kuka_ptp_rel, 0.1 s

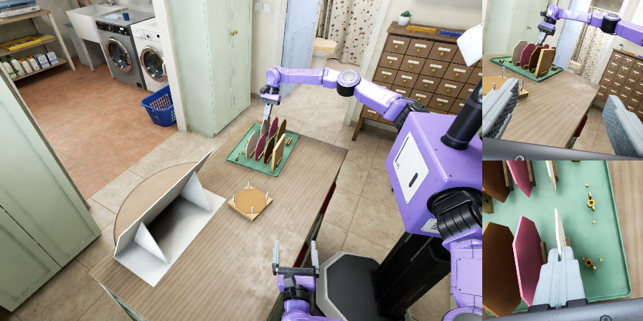R joints 104 44 54 37 112 98 -119, 638 -439 127, 11 41 -91, 96 -27 0, 2. L joints 118 72 29 91 50 -95 90, 468 285 163, 8 -100 6, -99 -7 13, 94. Torso joints 776. Base. Camera 542 709 868, 14 -73 -67, -98 -19 -1

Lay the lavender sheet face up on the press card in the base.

R: PTP_REL {A1 1.42, A2 -0.06, A3 -0.32, A4 0.04, A5 -0.72, A6 1.42, A7 -0.09}
R: GRIP(0.0)
L: PTP_REL {A1 0.04, A2 0.07, A3 -0.02, A4 0.02, A5 -0.03, A6 -0.03, A7 0.02}
